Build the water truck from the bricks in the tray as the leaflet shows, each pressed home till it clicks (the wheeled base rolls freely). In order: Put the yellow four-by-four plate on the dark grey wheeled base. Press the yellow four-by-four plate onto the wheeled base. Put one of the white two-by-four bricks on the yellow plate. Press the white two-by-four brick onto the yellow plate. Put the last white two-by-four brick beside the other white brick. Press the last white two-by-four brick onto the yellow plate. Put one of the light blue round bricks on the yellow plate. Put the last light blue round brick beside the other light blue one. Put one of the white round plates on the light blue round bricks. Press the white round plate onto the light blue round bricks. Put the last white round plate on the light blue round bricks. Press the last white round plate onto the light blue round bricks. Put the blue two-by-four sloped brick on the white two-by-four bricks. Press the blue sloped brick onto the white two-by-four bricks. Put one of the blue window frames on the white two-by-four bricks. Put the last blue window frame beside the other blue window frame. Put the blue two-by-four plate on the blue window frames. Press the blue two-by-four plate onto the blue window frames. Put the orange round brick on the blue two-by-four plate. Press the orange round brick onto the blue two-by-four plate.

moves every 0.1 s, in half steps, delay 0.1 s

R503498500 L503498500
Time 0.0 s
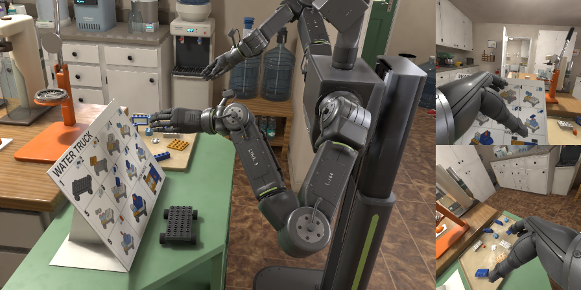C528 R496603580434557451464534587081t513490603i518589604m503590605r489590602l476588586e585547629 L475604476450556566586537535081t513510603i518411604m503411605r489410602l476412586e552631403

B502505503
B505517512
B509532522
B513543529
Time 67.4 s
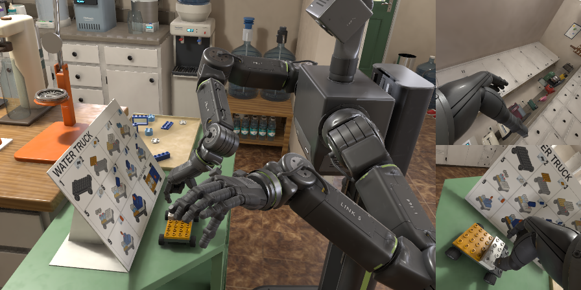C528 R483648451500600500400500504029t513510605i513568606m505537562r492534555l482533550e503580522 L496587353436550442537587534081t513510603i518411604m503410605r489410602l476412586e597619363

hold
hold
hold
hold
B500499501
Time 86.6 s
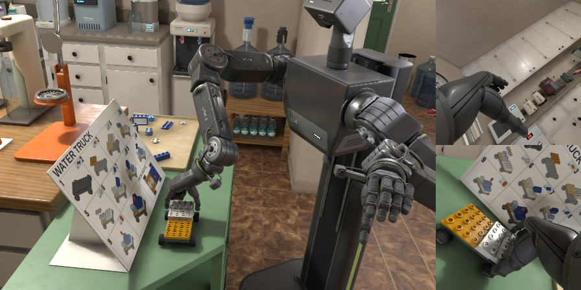C528 R483658458499600505400499504049t513497604i512581606m505537562r492534555l482533550e497577521 L560587357464550422521587546081t513510603i518411604m503410605r489410602l476412586e649619406

R501470506494500501500e505468506
R501464506493500500500e507460508
R501468506493500500500e506466509
Re504478505
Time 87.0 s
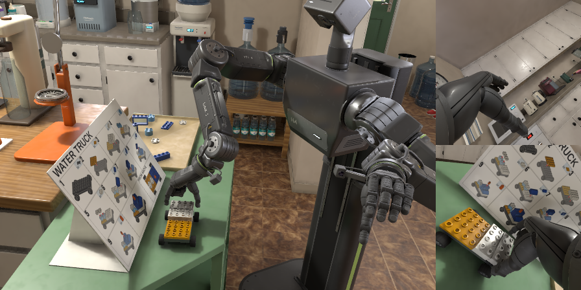C528 R483655458499600502400499504049t513497604i512581606m505537563r492534556l482533550e497573522 L560587357464550422521587546081t513510603i518411604m503410605r489410602l476412586e649619406

R502490504
hold
Rt500506500i500495500
Rt500512500i500490500
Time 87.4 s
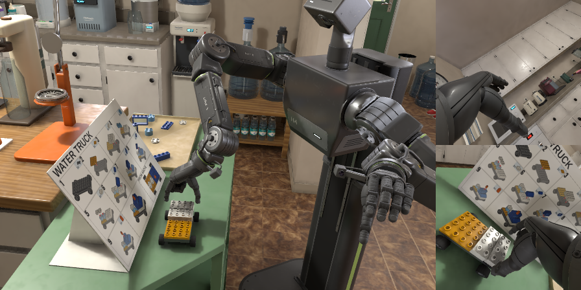C528 R483652458500600500400500504049t513497604i512581606m505537563r492534556l482533550e498570523 L560587357464550421521587546081t513510603i518411604m503410605r489410602l476412586e649619406

Rt500512500i500489500
Rt500511500i500490500
Rt500510500i500490500
Rt500509500i500489500
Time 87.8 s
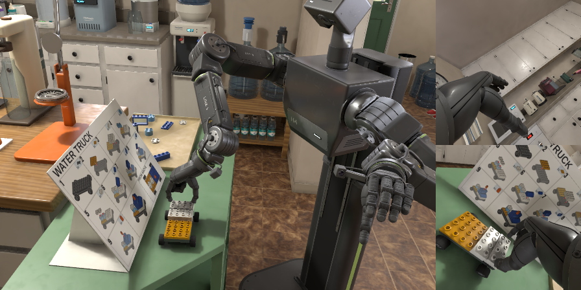C528 R483652458500600500400500504031t513509605i513570606m505537563r492534556l482533550e498570522 L560587357464550422521587546081t513510603i518411604m503410605r489410602l476412586e649619406

Rt500502500i500499500
Rt501509499i501488498m500500499r500500499l500500499
Rt500499500i500496500m499500500r499500500l501500500
Rt500504500m499500500r499500500l501500500
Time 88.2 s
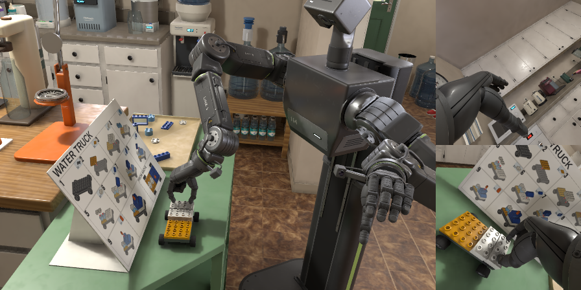C528 R483652458500600500400500504020t513517604i513562606m505537562r492534555l482533550e498570522 L560587357464550422521587546081t513510603i518411604m503410605r489410602l476412586e649619406

Rt501513497i502488497m500500499r500500499l500500499
Rt500501500i500501500m501500500r501500500l500500501
R500502503t499499500
R500508503t499494501m500500501r500500501l500500501
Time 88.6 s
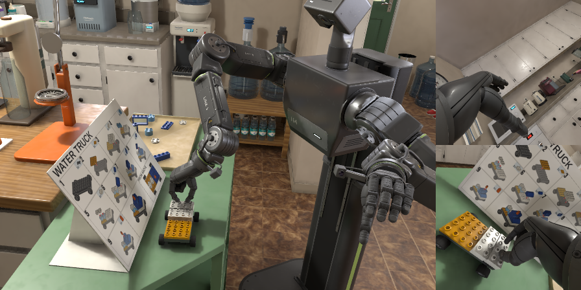C528 R483652458500600500400500504005t513526603i514551604m505537562r492534555l482533549e498570522 L560587357464550422521587546081t513510603i518411604m503410605r489410602l476412586e649619406

R500514503i499503500
R500518503
R500518503
R502520504
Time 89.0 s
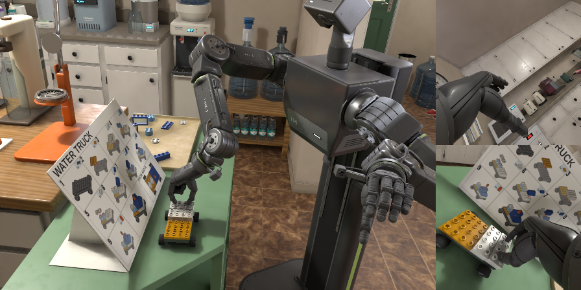C528 R483654458499600500400499504014t512521604i513558605m505537562r492534556l482533550e498571522 L560587357464550422521587546081t513510603i518411604m503410605r489410602l476412586e649619406

R502524504
R502530504t500499501
R502532501t501503500i501496500m500500499r500500499l500500499
Rt501508498i501491498m500500497r500500497l501500498
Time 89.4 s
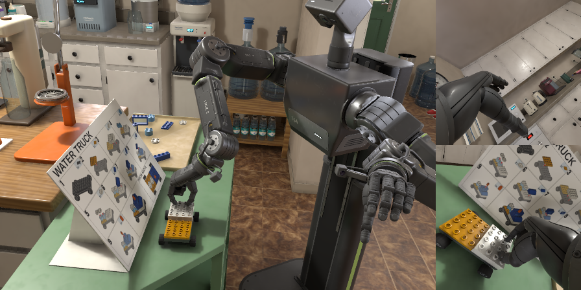C528 R483655458499600500400499504012t512522604i513558605m505537562r492534556l482533550e497572522 L560587357463550421521587546081t513510603i518411604m503410605r489410602l476412586e649619406

Rt501512497i502487497
Rt501511498m500500497l501500498
R499518504t501507499i502491498m500500499
R499506504t500498501i500501501m500500501r500500501l500500501
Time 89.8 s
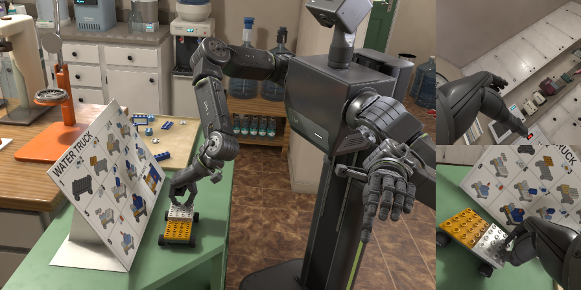C528 R483656458499600499400499504002t513529602i514551603m505537559r492533553l483533548e497573521 L560587357463550421521587546081t513510603i518411604m503410605r489410602l476412586e649619406

R499490504t499488502i499510502m500500502r500500502
R500470503t499484502i499515502m500500503
R500456503t499482502i498517502l500500501e507468508
R503450502t500491501r500500501e507468508
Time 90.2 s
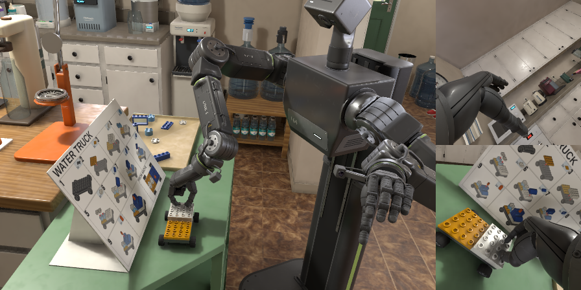C528 R483655458500600500400500504014t513521604i513558605m505536561r492533554l482533549e497572522 L559587357464550422521586546081t513510603i518411604m503410605r489410602l476412586e649619405

R505460504i500502500
R503474502t500501500i500499500
R500486503t500501500
Ri500499500
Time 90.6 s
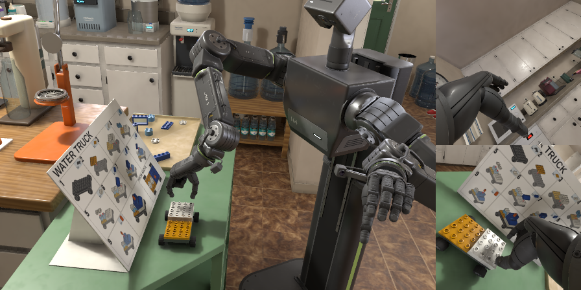C528 R483648458499600500400499504027t513512604i513567605m505536562r492533555l482533550e498568524 L560587357464550422521587546081t513510603i518411604m503410605r489410602l476412586e649619406

hold
hold
hold
B500500499
R502500501 B500501497
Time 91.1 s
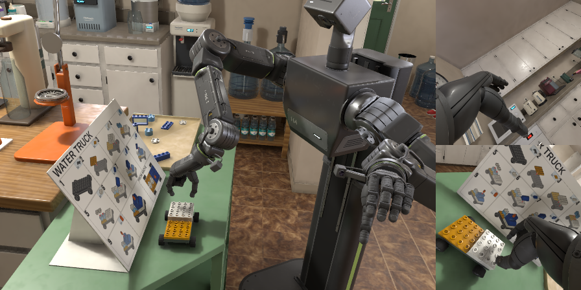C528 R483647458499600500400499504026t513513604i513566605m505536562r492533555l482533550e498567524 L560587357464550422521587546081t513510603i518411604m503410605r489410602l476412586e649619406

R504500501500498500500 B501502496
R507500498500496500500 B501503494
R508500496 B501504492
R511498496500496500500 B502505490
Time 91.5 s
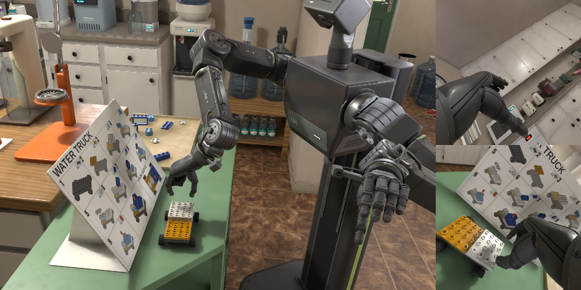C528 R483648459500600500400500505026t513513604i513566605m505536562r492533555l482533550e498567524 L557587357462550422522587545081t513510603i518411604m503410605r489410602l476412586e647619404

R512498494500494500500 B502506489
R513500493500492500500 B502507487
R514500491500492500500 B502507486
R517498491498492499500 B503508484
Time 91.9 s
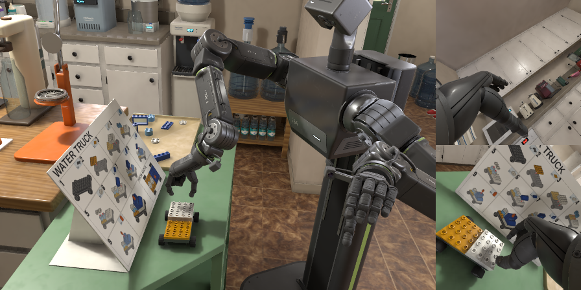C528 R483648459499600501400499505026t513513604i513566605m505536562r492533555l482533550e499567524 L552587355460550424523587544081t513510603i518411604m503410605r489410602l476412586e644619400

R517498491498492499500 B503509483
R519498489500490500500 B503509482
R520500487500490500500 B503509481
R520498487500490500500 B503510479
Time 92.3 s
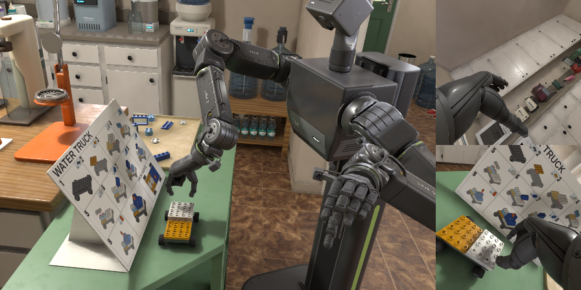C528 R483648459500600500400500505026t513513604i513566605m505536562r492533555l482533550e500568524 L543587354456550426525587543081t513510603i518411604m503410605r489410602l476412586e638619394

R520498487500488500500 B504511478
R521498486500488500500 B504511478
R522500484500488500500 B504511478
R524500485500488500500 B504512477
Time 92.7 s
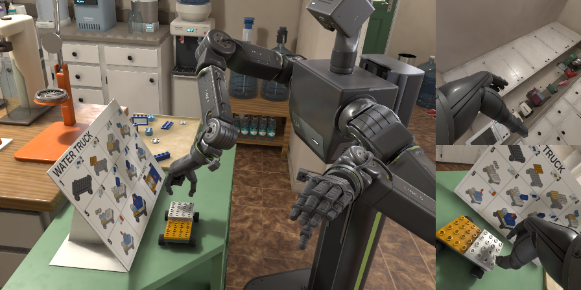C528 R482648459500600501400500506026t513513604i513566605m505536562r492533555l482533550e502568525 L533587353451550429528586541081t513510603i518411604m503410605r489410602l476412586e630619387

R525500487500486500500e507494488 B504512476
R525498484500486500500 B504512476
R525498484497486500500 B504512476
R525498484497488500500 B504512476
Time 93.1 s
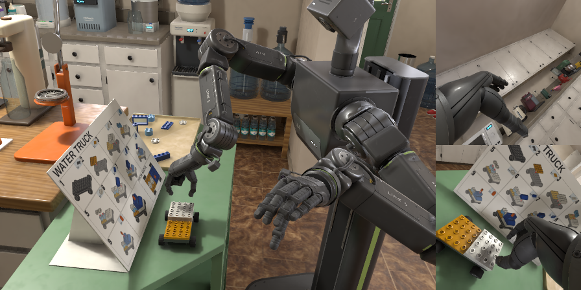C528 R482648459500600501400500506026t513513604i513566605m505536562r492533555l482533550e504567525 L522587353446550433531587539081t513510603i518411604m503410605r489410602l476412586e621619380

R525498484500488500500 B504511476
R525498484500488500500 B504511477
R524500485500488500500 B504511477
R524500485500488500500 B504511477
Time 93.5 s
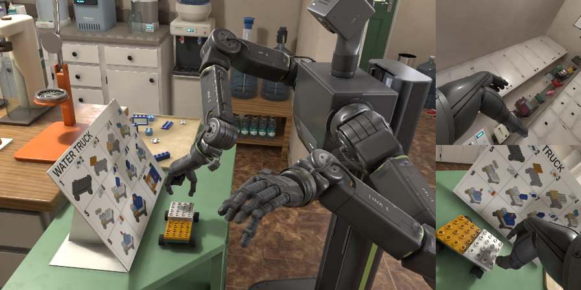C528 R482648459500600500400500506026t513513604i513566605m505536562r492533555l482533550e506566525 L510587354441550437534587537081t513510603i518411604m503410605r489410602l476412586e611619373

R524498485500488500500 B503511478
R523498487500488500500 B503511479
R523498487500488500500 B504510480
R520498487500488500500 B503509481
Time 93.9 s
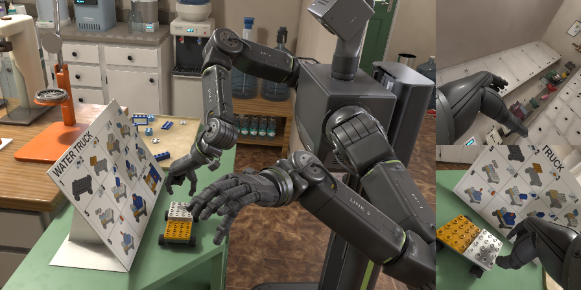C528 R482648460500600501400500506026t513513604i513566605m505536562r492533555l482533550e507566525 L500587355437550441536587534081t513510603i518411604m503410605r489410602l476412586e602619368

R517500488498490499500 B503509483
R519498489500490500500 B503508484
R519498489500492500500 B503507485
R516498492500492500500 B502507486
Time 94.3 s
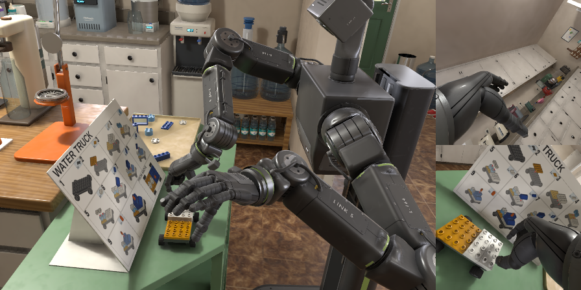C528 R482648459500600501400500506026t513513604i513566605m505536562r492533555l482533550e508566525 L492587357434550444538587533081t513510603i518411604m503410605r489410602l476412586e594619364

R515498494 B502506488
R513498493500494500500 B501505490
R511500496 B501504491
R510498497499496502500 B501504493
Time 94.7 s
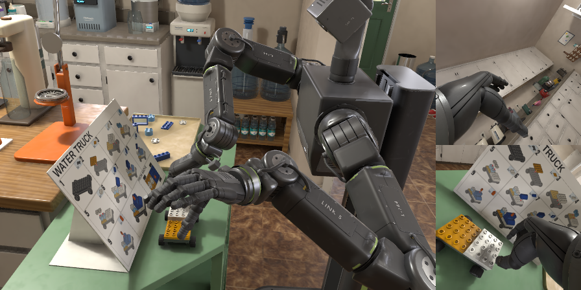C528 R482648460500600501400500506026t513513604i513566605m505536562r492533555l482533550e509566525 L487587358432550447539587531081t513510603i518411604m503410605r489410602l476412586e588619361

R507500498499496502500 B501503495
R505498496 B501502496
hold
hold
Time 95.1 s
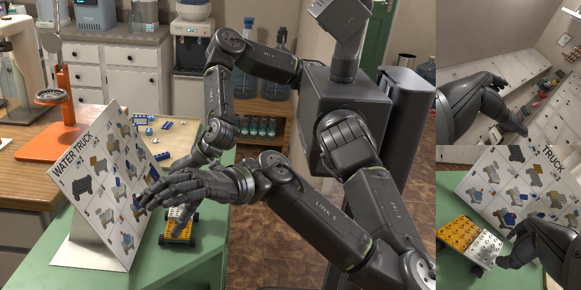C528 R482648459499600500400499505026t513513604i513566605m505536562r492533555l482533550e509566525 L484587359431550448540587531081t513510603i518411604m503410605r489410602l476412586e586619360

hold
R501490511t500499500i500501500e495506516
R496482525e492510534
R490480553e491506561
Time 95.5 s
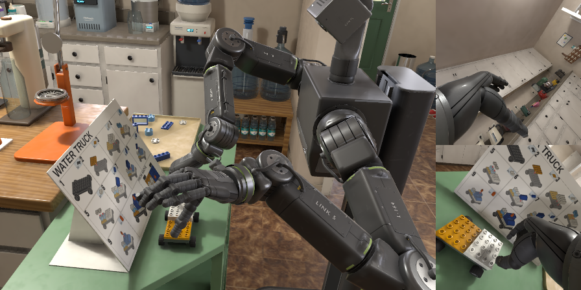C528 R483647460499600500400499505026t513513604i513566605m505536562r492533555l482533550e509566525 L484587359431550448540587531081t513510603i518411604m503410605r489410602l476412586e586619360

R484486581t500499500i500501500e495498582
R477494609500498500500e502492600
R474500626e508490614
R471504637e516492621
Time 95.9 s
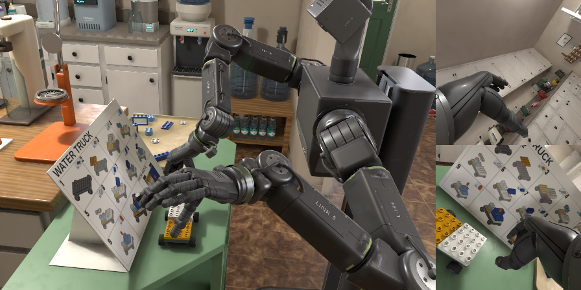C528 R479645472499600500400499505028t513512604i513567605m505536562r492533555l482533550e508566537 L484587359431550448540587530081t513510603i518411604m503410605r489410602l476412586e586619360

R470506641500498500500e524496624
R471506644e532498623
R472506642501498498500e540502622
R472508642501498498500e545518625
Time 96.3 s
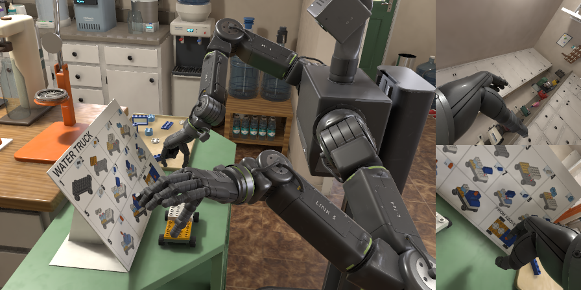C528 R474646495499600500400499504028t513512604i513567605m505536562r492533555l482533550e512565557 L484587359431550448540587530081t513510603i518411604m503410605r489410602l476412586e586619360

R472508642500496500500e553536629
R471508644e560552626
R471510644500498500500e567552619
R469508645e573556609
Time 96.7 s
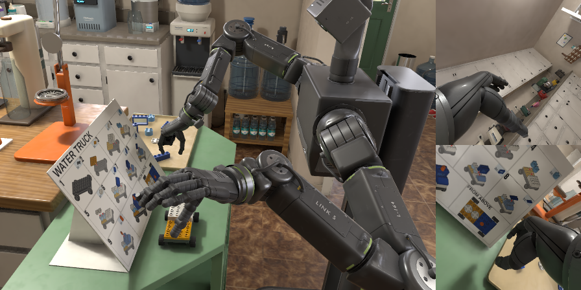C528 R469647517500600500400500501028t513512604i513567605m505536562r492533555l482533550e520569577 L484587359431550448540587531081t513510603i518411604m503410605r489410602l476412586e586619360

R471508644500498500500e573546592
R471508644e573538579
R468508644502498501500e570542569
R465508642502498501500
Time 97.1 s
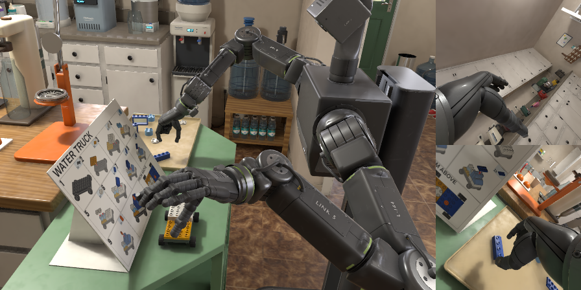C528 R464649540500600499400500500028t513512604i513567605m505536562r492533555l482533550e532577594 L484587359431550448540587530081t513510603i518411604m503410605r489410602l476412586e586619360

R460508641
R454508639502498501500
R445506634
R431506626500498500500
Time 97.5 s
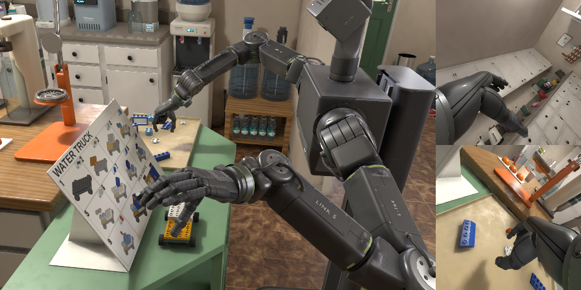C528 R457650562500600500400500499028t513512604i513567605m505537562r492533555l482533550e540582601 L484587359431550448540587530081t513510603i518411604m503410605r489410602l476412586e586619360

R422508619
R419510602502498501500
R427516585e452520468
R447526560e459522471
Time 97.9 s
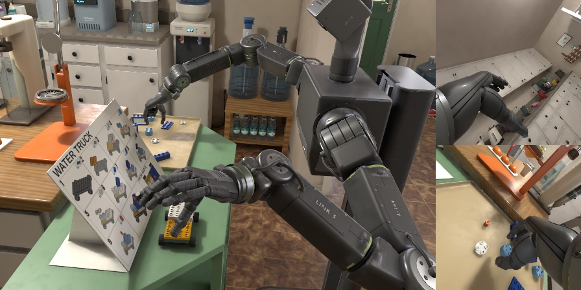C528 R445652580501600499400501498028t513512604i513567605m505537562r492533555l482533550e538585600 L484587359431550448540587530081t513510603i518411604m503410605r489410602l476412586e586619360

R466530537e467522477
R484528518
R494520505
R499512502
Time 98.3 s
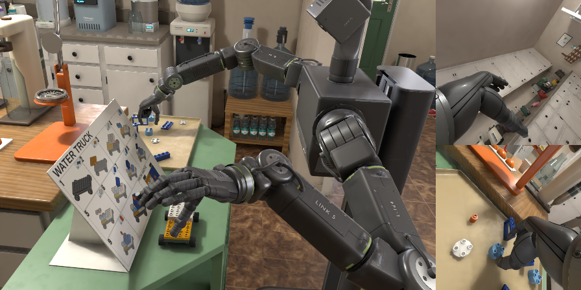C528 R439657587500600500400500498028t513512604i513567605m505537562r492533555l482533550e533588596 L484587359431550448540587530081t513510603i518411604m503410605r489410602l476412586e586619360

hold
hold
hold
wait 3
R502498497
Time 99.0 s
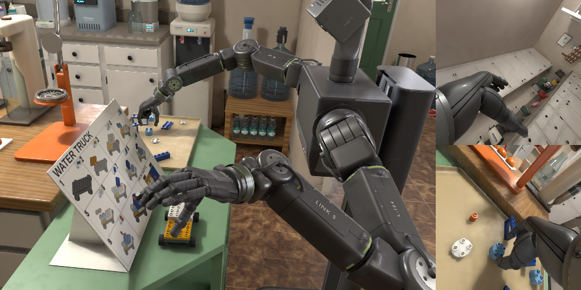C528 R439658587500600500400500498028t513512604i513567605m505537562r492533555l482533550e532589596 L484587359431550448540587530081t513510603i518411604m503410605r489410602l476412586e586619360

hold
hold
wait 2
R502506501
R502514501
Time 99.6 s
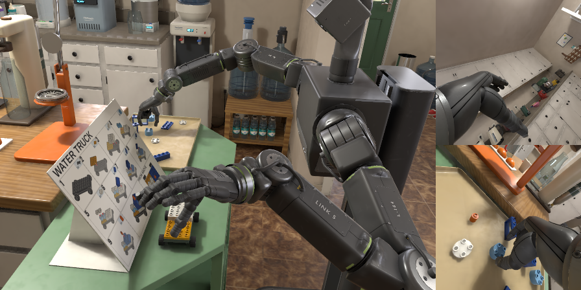C528 R439658586500600500400500498028t513512604i513567605m505537562r492533555l482533550e532589596 L484587359431550448540587530081t513510603i518411604m503410605r489410602l476412586e586619360

R502524501
R502530501
R502530501
R502526501
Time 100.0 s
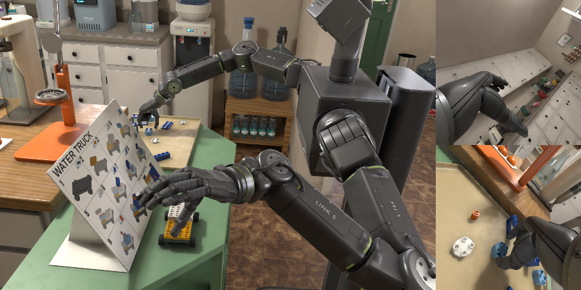C528 R439661587500600500400500498028t513512604i513567605m505537562r492533555l482533550e531590595 L484587359431550448540587530081t513510603i518411604m503410605r489410602l476412586e586619360

R502518501
R502512501
R503508500
hold
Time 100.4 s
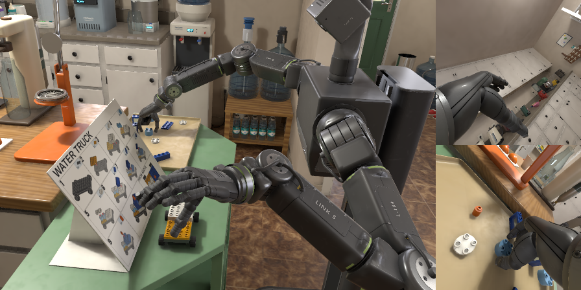C528 R439665587500600500400500498028t513512604i513567605m505537562r492533555l482533550e531592595 L484587359431550448540587530081t513510603i518411604m503410605r489410602l476412586e586619360

hold
Rt500503500i500497500
Rt500509500i500492500
Rt500512500i500488500
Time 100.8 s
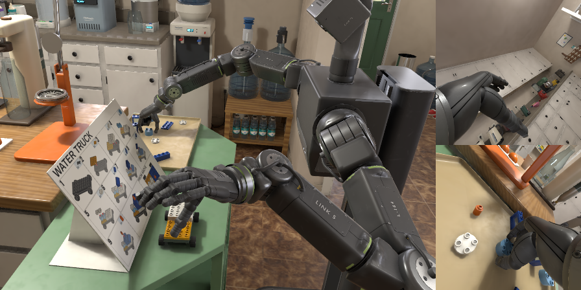C528 R439665587500600500400500498026t513513604i513566605m505537562r492533555l482533550e531593595 L484587359431550448540587530081t513510603i518411604m503410605r489410602l476412586e586619360

Rt500511500i500489500
Rt500501500i500499500
Rm500500499r500501499l500500499
Ri501499499
Rt500503499i500496499
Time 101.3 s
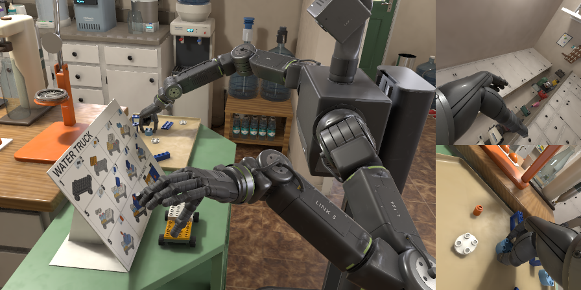C528 R439665587500600500400500498017t512518605i512560606m505537562r492533555l482533550e531593595 L484587359431550448540587530081t513510603i518411604m503410605r489410602l476412586e586619360

Rm500500499r500500499
hold
hold
hold
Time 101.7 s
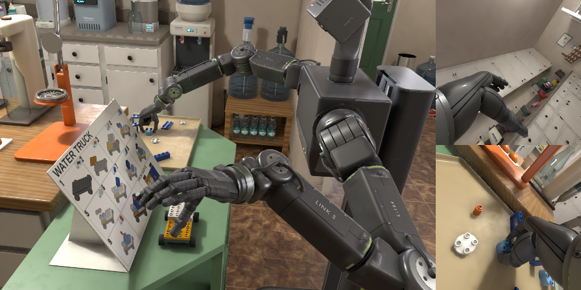C528 R439665587500600500400500498017t512519604i512560605m505537561r492534554l482533549e531593595 L484587359431550448540587530081t513510603i518411604m503410605r489410602l476412586e586619360

R502492501
R502488501
R503480500
R503476500
R503470500
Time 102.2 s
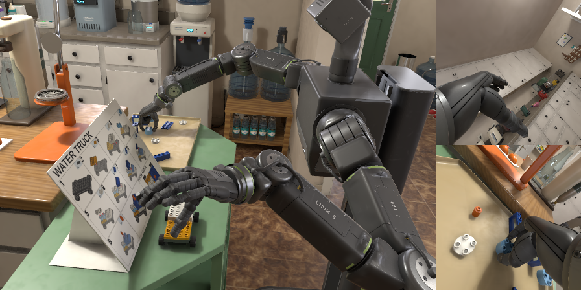C528 R439663587500600500400500498017t512519604i512560605m505537561r492534554l482533549e531592595 L484587359431550448540587530081t513510603i518411604m503410605r489410602l476412586e586619360

R503464500
R503464500
R503468500
R503476500
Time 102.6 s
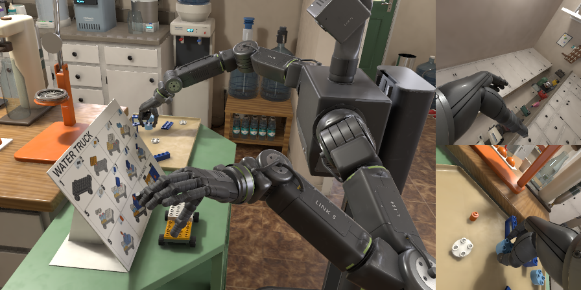C528 R439658587500600500400500498017t512519604i512560605m505537561r492534554l482533549e532590596 L484587359431550448540587530081t513510603i518411604m503410605r489410602l476412586e586619360

R502482501
hold
hold
hold
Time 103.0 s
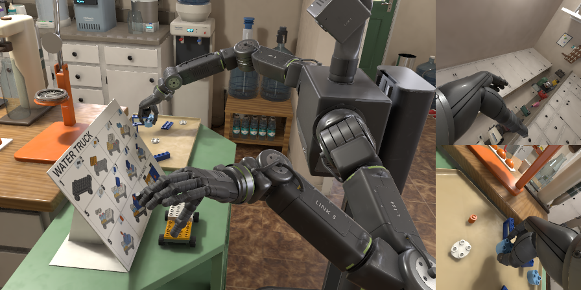C528 R439656587500600500400500498017t512519604i512560605m505537561r492534554l482533549e533589596 L484587359431550448540587530081t513510603i518411604m503410605r489410602l476412586e586619360

hold
R505486494e498488499
R511474483e506476502
R523470457
R535472428
